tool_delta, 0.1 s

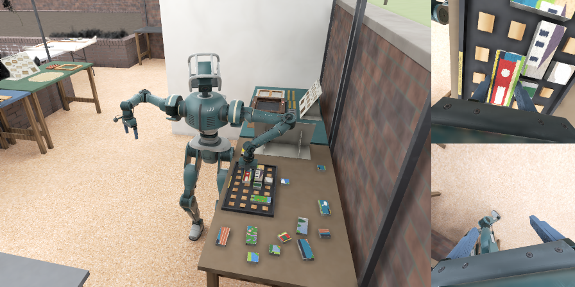R -580 940 1753, 1 100 1, -71 0 70, 110. L 184 1101 1487, -1 100 -1, 98 1 -22, 49. Base. Camera 1983, -1 50 86, 100 1 0

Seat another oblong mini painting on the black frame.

R500500500 L500501510500500500492 B500500500
